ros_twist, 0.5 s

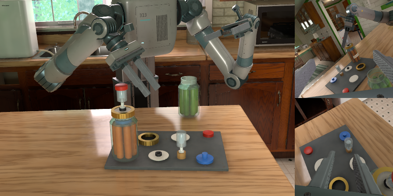R 686 -311 1141, 56 36 -75, 37 -91 -17, 40. L 482 122 1244, 35 -93 -7, -90 -31 -31, 128. Base. Camera 1696 -822 1514, -85 42 -34, 45 89 -4

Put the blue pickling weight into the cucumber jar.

right_twist: {linear: {x: 0.176, y: 0.114, z: -0.059}, angular: {x: -0.35, y: 0.32, z: 0.05}}
right_gripper: {position: 0.037}
left_twist: {linear: {x: 0.000, y: 0.001, z: 0.000}, angular: {x: 0.00, y: 0.00, z: 0.00}}
left_gripper: {position: 0.128}
cmd_vel: {linear: {x: 0.000, y: 0.000}, angular: {z: 0.000}}
